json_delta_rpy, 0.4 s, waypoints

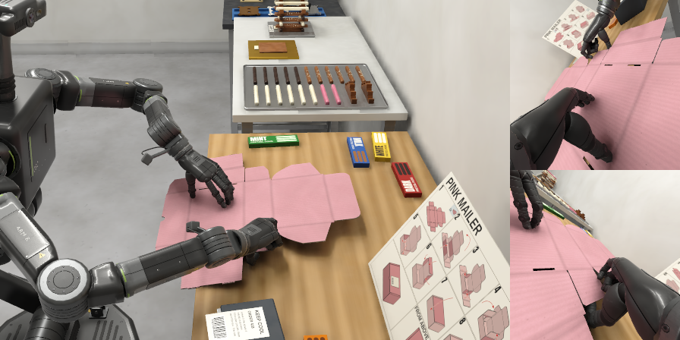R 662 -169 19, 31 33 -89, 61 65 45, 28, tips 16 17 107, 16 77 108, 6 43 75, -10 40 66, -21 39 59. L 512 42 18, 20 -2 -98, -79 58 -18, 96, tips 13 12 123, 21 -106 124, 4 -107 125, -13 -107 122, -28 -104 102. Base. Camera 609 -1194 896, 2 84 -54, 100 -3 0

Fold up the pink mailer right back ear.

{"right": {"position": {"x": 0.1, "y": 31.4, "z": 23.0}, "rotation": {"roll": -5.4, "pitch": 5.1, "yaw": -0.3}, "thumb": {"thumb_x": 0.7, "thumb_y": 0.2, "thumb_z": -0.1}, "index": {"index_x": -0.1, "index_y": -0.1, "index_z": -0.8}, "middle": {"middle_x": 0.0, "middle_y": 0.0, "middle_z": 0.1}, "ring": {"ring_x": -0.1, "ring_y": 0.1, "ring_z": -0.4}, "little": {"little_x": 0.0, "little_y": 0.4, "little_z": -0.6}}, "left": {"position": {"x": 1.9, "y": 0.6, "z": -4.2}, "rotation": {"roll": 1.9, "pitch": 9.6, "yaw": 0.5}, "thumb": {"thumb_x": 4.0, "thumb_y": -1.0, "thumb_z": 0.0}, "index": {"index_x": 0.0, "index_y": 0.3, "index_z": 0.1}, "middle": {"middle_x": -0.2, "middle_y": 1.2, "middle_z": 0.1}}}
